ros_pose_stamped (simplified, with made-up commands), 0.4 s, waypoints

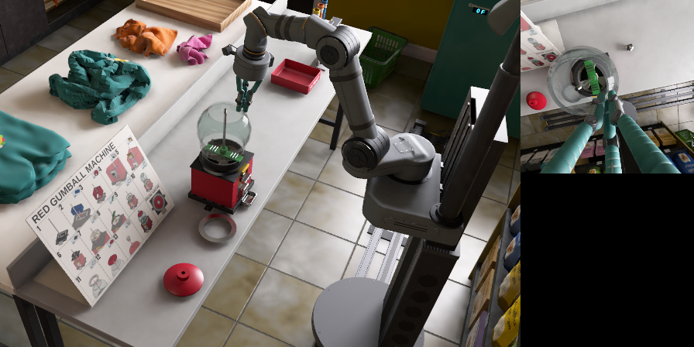R 576 -49 337, 12 -5 -99, 35 -93 9, 8. Base. Camera 246 1312 1362, 13 -72 -68, -96 -25 8
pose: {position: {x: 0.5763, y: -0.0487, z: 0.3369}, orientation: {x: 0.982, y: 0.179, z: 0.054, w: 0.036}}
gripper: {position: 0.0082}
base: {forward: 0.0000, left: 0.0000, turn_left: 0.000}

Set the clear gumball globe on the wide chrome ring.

pose: {position: {x: 0.5775, y: -0.0483, z: 0.3327}, orientation: {x: 0.982, y: 0.180, z: 0.046, w: 0.035}}
gripper: {position: 0.0004}
base: {forward: 0.0000, left: -0.0002, turn_left: 0.000}
